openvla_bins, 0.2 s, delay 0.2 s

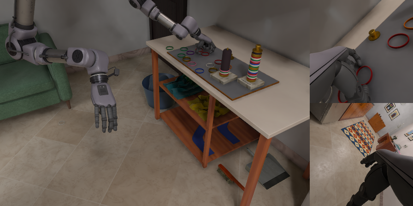R -179 62 934, -16 87 46, 49 47 -73, 96, tips 15 -12 123, 26 105 124, 5 106 125, -16 106 122, -40 102 103. L 307 -303 1544, 6 80 60, -96 21 -18, 33, tips 15 -13 111, 24 -79 112, 5 -43 74, -11 -40 66, -27 -38 59. Base. Camera 1363, -4 -80 -59

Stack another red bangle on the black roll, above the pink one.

128 128 128 128 128 128 255 128 128 128 128 128 128 128 128 128 128 128 128 128 128 128 128 128 128 128 128 128 83 128 126 126 128 129 126 128 128 128 128 128 128 128 128 128 128 128 128
